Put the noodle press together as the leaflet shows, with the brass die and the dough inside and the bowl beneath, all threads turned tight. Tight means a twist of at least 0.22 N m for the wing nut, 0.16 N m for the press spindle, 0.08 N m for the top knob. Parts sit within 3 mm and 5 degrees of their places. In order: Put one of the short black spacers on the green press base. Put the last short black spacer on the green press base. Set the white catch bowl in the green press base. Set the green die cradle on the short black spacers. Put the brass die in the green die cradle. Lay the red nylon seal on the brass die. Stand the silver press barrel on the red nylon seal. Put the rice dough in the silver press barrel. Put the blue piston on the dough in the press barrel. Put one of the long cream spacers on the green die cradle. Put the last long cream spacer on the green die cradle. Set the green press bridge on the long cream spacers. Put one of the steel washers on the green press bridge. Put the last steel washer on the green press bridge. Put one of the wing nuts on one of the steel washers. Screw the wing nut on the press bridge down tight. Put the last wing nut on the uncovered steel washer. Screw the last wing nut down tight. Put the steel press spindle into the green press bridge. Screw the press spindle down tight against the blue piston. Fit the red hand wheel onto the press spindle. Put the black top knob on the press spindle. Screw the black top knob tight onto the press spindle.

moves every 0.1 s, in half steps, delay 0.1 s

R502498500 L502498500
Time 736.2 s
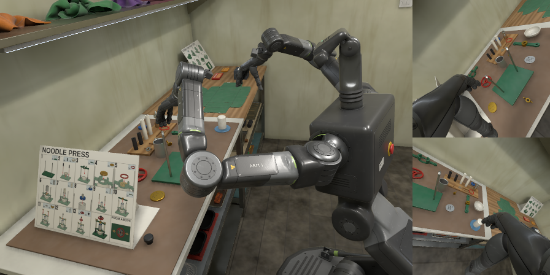C529 R536606548500600500423500564096t515488623i521606624m504606625r487607622l472604602e620587568 L465609469500600500577500436096t515512623i521394624m504394625r487393622l472396602e488603388

hold
R503502495494500501500
R502508488486502504500
R499514480478502505500e507510505
R498518470469504506500e509512507
R499520460458506506500e513514508 L504496499
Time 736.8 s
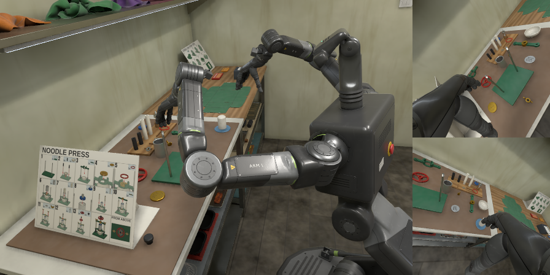C529 R535609545498599489424506565096t515488623i521606624m504606625r487607622l472604602e620588569 L464609469501600500577500436096t515512623i521394624m504394625r487393622l472396602e488604388

R501520451448508507500e519516509
R502518443438512506500e520524511
R502508439428518506500e520530513
R503498437420522503500e522530513
R505484435411526500500e530528512
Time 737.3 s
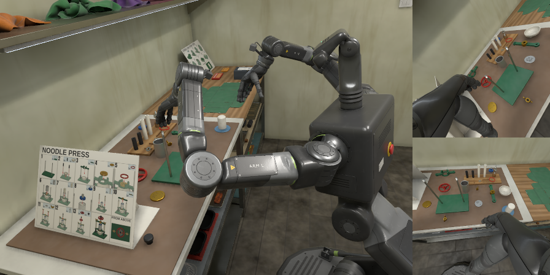C529 R534612529489580440431537562096t515488623i521606624m504606625r487607622l472604602e625593571 L465609469501600500577500436096t515512623i521394624m504394625r487393622l472396602e487604388

R506476441402530493500e530534512
R503458451395536488500e534536511
R502446467390540481500e534536510
R498436488384542476500e540536509
R495432511379542470500e541536506
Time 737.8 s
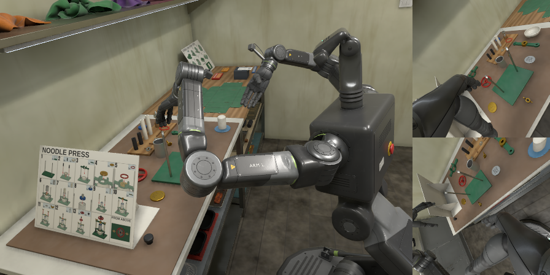C529 R534600515467507406452585523096t515488623i521606624m504606625r487607622l472604602e633601574 L465609469501600500577500436096t515512623i521394624m504394625r487393622l472396602e488603388

R491434538376542463500e539536505
R490440560373542459500e543534502
R487458583370540453500e542532500
R489476598372538453500e544530498
R491498610372536453500e542528496
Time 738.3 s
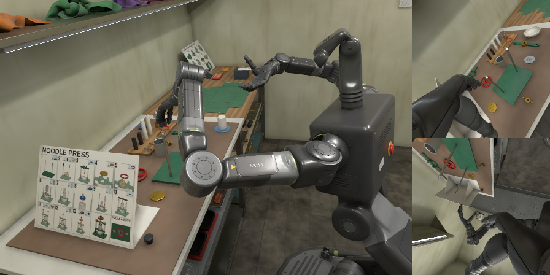C529 R529584531427444461478574437096t515488623i521606624m504606625r487607622l472604602e644610575 L465609469501600500577500436096t515512623i521394624m504394625r487393622l472396602e488603388

R495520614374534453500
R501538613379532454500
R508556606383530458500
R513570597388528461500
R519576582396526466500
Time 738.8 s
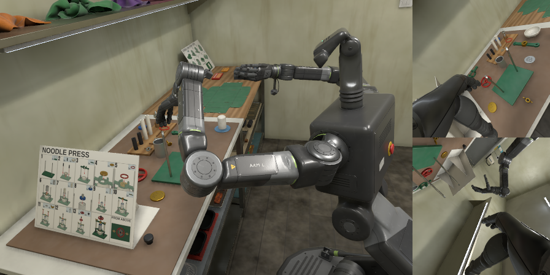C529 R528594562408482535467489406096t515488623i521606624m504606625r487607622l472604602e656615574 L465609469501600500577500436096t515512623i521394624m504394625r487393622l472396602e488603388

R523578567405526469500
R528578555413524472500
R530574542424522474500
R528564530434520479500
R525554521445518483500
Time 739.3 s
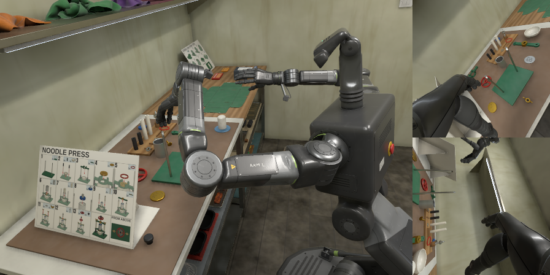C529 R534617579420540545440440447096t515488623i521606624m504606625r487607622l472604602e664618572 L465609469501600500577500436096t515512623i521394624m504394625r487393622l472396602e488603388

R522544513456514486500
R517532508468510488500
R510518503481506493500
R506508501
hold
